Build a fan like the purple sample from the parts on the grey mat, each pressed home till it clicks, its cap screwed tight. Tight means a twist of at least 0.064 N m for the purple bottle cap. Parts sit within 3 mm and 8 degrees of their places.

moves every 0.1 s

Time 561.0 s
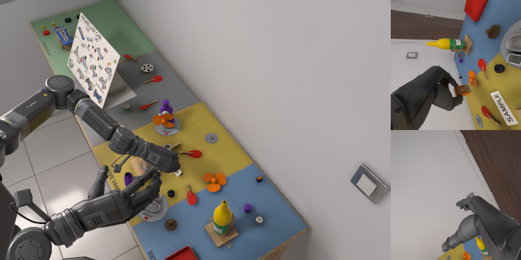C550 R465646346528523593594476478096t515488623i521606624m504606625r487607622l472604602e436689245 L481752423551570549431500572011t515472624i515436625m507455562r490457556l478458551e382706467

hold
hold
hold
hold
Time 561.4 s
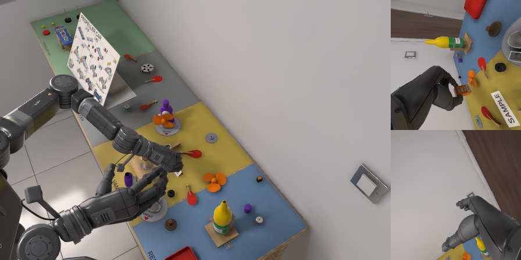C550 R468647347528524593595476478096t515488623i521606624m504606625r487607622l472604602e436689245 L483754424551571549431500572011t515472624i515436625m507455562r490457556l478458551e383706468

hold
hold
hold
hold
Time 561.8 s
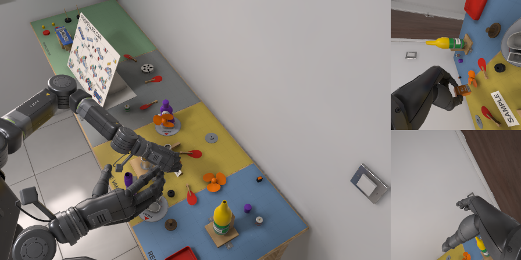C550 R467646347528523593595476478096t515488623i521606624m504606625r487607622l472604602e436688245 L482753424551571549431500572011t515472624i515436625m507455562r490457556l478458551e382706468

hold
hold
R501509501497498500500 L492504493500497500500
R504521503494495499500 L485510485500494500500
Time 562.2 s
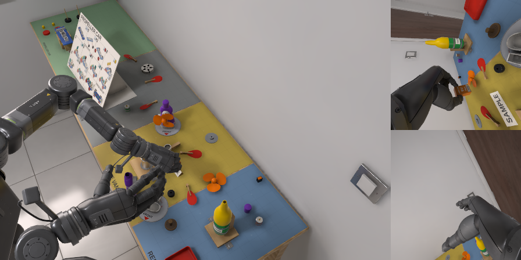C550 R467649347526526593595476480096t515488623i521606624m504606625r487607622l472604602e436689245 L481754423550571550429500571011t515472624i515436625m507455562r490457556l478458551e383706467

R509537506490491499500 L476520475500488500500
R510547507488488498500 L472524468500483500500
R510555508487487498500 L467528464499480500500
R507557507488487497500 L468526465499480500500
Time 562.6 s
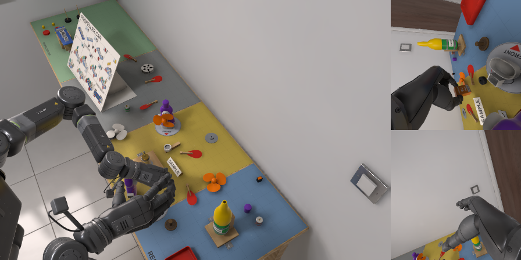C550 R471667350513539591596472498096t515488623i521606624m504606625r487607622l472604602e434696241 L470764412538571559416501554011t515472624i515436625m507455562r490457556l478458551e387715463

R504558506489486496500 L472523471499484500500
R501557505491486496500 L479516478500489500500
R498558504492486495500 L487509488500494500500
R495558504494487494500
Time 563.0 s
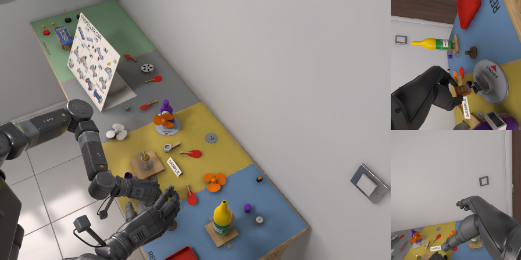C550 R471690353500550587592467519096t515488623i521606624m504606625r487607622l472604602e430705236 L463770405530572563409501542011t515472624i515436625m507455562r490457556l478458551e392725456

R493559503495488493500
R491558503497489493500e488519490
R489558502498490492500 Le502497501
R488557500499491492500
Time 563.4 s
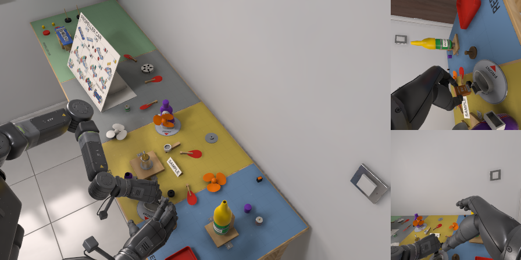C550 R467713354493554584585459534096t515488623i521606624m504606625r487607622l472604602e425713233 L462770405530572563409501542011t515472624i515436625m507455562r490457556l478458551e393725456

R486559500499493491500
R486558499500494490500
R485558498500497490500
R486558495500499490500
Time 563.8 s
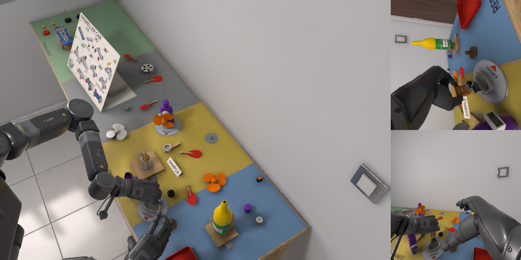C550 R462735353494555583577449539096t515488623i521606624m504606625r487607622l472604602e419724231 L463770405530572563409501542011t515472624i515436625m507455562r490457556l478458551e393724456

R487556489499503491500e463548499
R490553484498505492500e457546498
R492544481498505494500e460536497
R494532483499504496500
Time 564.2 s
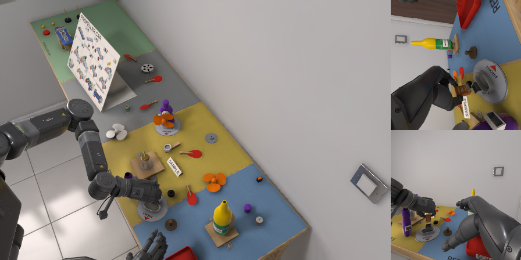C550 R459754347504557582574443536096t515488623i521606624m504606625r487607622l472604602e404740231 L462770405530572563409501542011t515472624i515436625m507455562r490457556l478458551e393724456

R496517490
R498507496
hold
hold
hold
